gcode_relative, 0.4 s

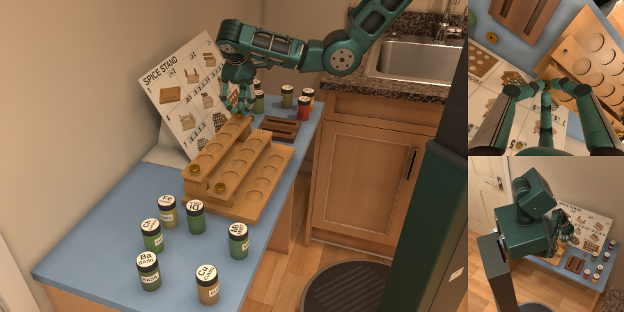R 400 306 134, 0 0 -100, -74 68 0, 13, tips 0 -12 153, 15 9 154, -13 8 152. Base. Camera -496 797 680, 73 -38 -57, -48 -88 -3

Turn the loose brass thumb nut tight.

G91 G1 X0.2 Y0.1 Z0.6 A0.1 B0.3 C46.3 S12.9
